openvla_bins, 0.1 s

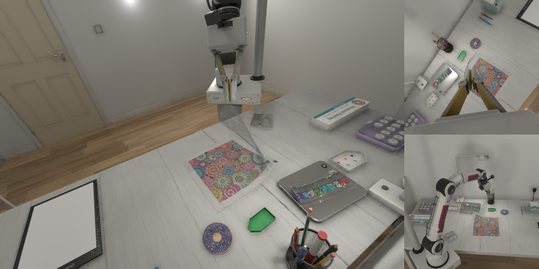R 76 -107 496, 7 98 20, -95 1 31, 1. Camera 561, -12 -80 -59

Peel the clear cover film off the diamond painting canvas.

141 119 128 126 129 126 4
